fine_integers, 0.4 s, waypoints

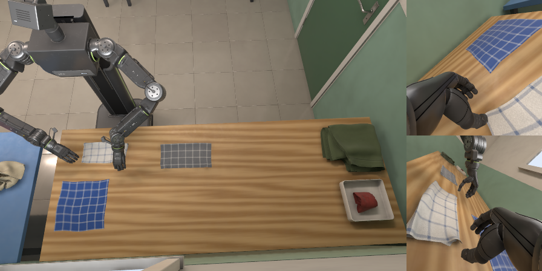R 491 -62 842, 17 29 -94, 48 81 34, 39, tips 12 14 105, 18 65 106, 4 65 105, -11 65 102, -24 67 92. L 538 189 833, -6 -9 -99, -100 6 5, 41, tips 13 -13 104, 18 -66 105, 3 -66 105, -10 -66 102, -23 -68 92. Base. Camera 967 634 2217, -38 2 -92, 4 100 0
49061,-6188,84181,8010,29038,5054,3863,1202,1378,10459,1796,6489,10558,357,6514,10545,-1083,6482,10218,-2359,6714,9201,53751,18907,83291,20884,-22064,378,4089,1263,-1264,10424,1773,-6603,10532,321,-6623,10535,-1043,-6626,10228,-2331,-6838,9163,0,0,0

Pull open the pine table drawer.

48367,-7859,86883,9062,29024,4007,4366,1265,1088,10460,1795,6647,10558,357,6714,10545,-1084,6752,10218,-2264,6930,9205,54576,19313,86656,21629,-22621,50,4330,1303,-1204,10424,1770,-6648,10533,323,-6691,10533,-1043,-6839,10228,-2326,-6874,9158,-2,-15,0
